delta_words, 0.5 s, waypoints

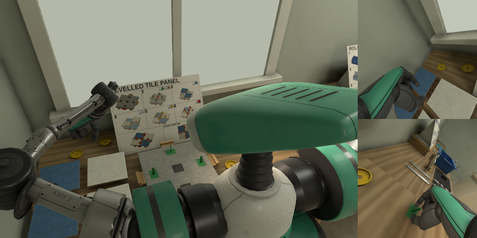R 435 778 916, 0 100 0, 94 0 35, 11, tips 15 28 124, 15 65 126, 7 43 74, -10 40 66, -22 39 59. L -320 581 668, -1 100 1, 99 1 -16, 15, tips 15 -26 124, 15 -68 125, 6 -44 74, -10 -40 66, -21 -39 59. Base. Camera 798, 0 60 80, 100 0 0

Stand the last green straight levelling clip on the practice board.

R right 0 close 11t500507500i501490500m500500500r500500500l500500499 L right 0 open 1t500500500i500500500m500500500r500500500l500500500 B500500500
